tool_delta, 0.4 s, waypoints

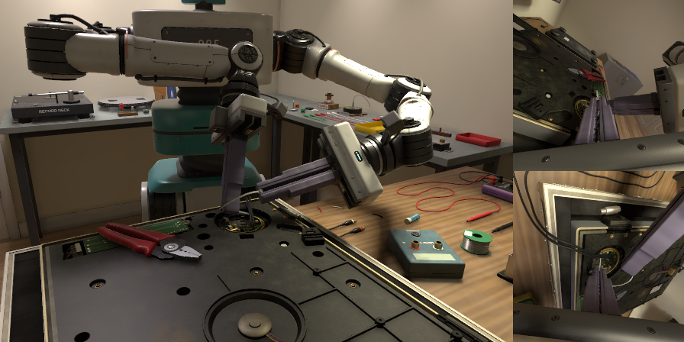R -38 246 548, -6 81 -58, 43 -51 -75, 1. L 17 216 536, -94 24 -26, -35 -70 62, 5. Base. Camera 401, 0 32 95, 100 -1 0

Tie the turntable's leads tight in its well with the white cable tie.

R504502500519519510499 L501498495498500495496 B500500500
